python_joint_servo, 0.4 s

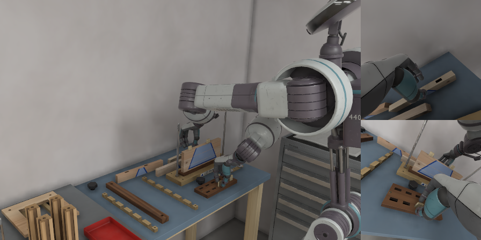R joints 71 31 -110 122 11 -96 118, 472 -10 42, 11 0 -99, 97 -24 10, 7, tips 21 38 154, 24 78 155, 9 54 93. L joints 89 1 -113 62 49 -54 86, 815 -165 70, 0 0 -100, -100 -2 0, 31, tips 22 -32 153, 30 -83 154, 6 -84 154. Torso joints 556. Base. Camera -467 1262 894, 65 -68 -33, -72 -70 3
right.servo_j([1.241, 0.534, -1.915, 2.134, 0.186, -1.668, 2.057])
right.gripper.move(0.007)
right.move_thumb(0.021, 0.038, 0.154)
right.move_index(0.024, 0.078, 0.155)
right.move_middle(0.009, 0.054, 0.093)
left.servo_j([1.552, 0.024, -1.978, 1.080, 0.857, -0.942, 1.506])
left.gripper.move(0.031)
left.move_thumb(0.022, -0.032, 0.153)
left.move_index(0.030, -0.083, 0.154)
left.move_middle(0.006, -0.084, 0.154)
torso.move(0.556)
base.move(0.000, 0.000, 0.000)

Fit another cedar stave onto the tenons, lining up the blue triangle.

right.move_thumb(0.021, 0.038, 0.153)
right.move_index(0.023, 0.077, 0.155)
left.servo_j([1.539, 0.029, -1.983, 1.088, 0.826, -0.936, 1.530])
left.move_index(0.030, -0.082, 0.154)
